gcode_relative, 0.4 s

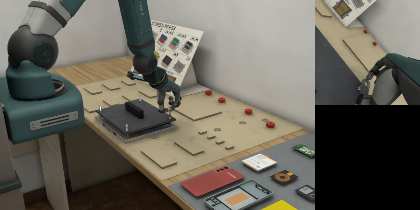R 514 107 61, 2 0 -100, 98 20 2, 9, tips 18 30 107, 18 63 108, 6 44 66. Base. Camera -160 -924 568, 48 80 -36, 85 -53 -3

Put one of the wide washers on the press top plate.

G91 G1 X0.1 Y-0.2 Z-9.3 A0.0 B0.0 C0.0 S0.0
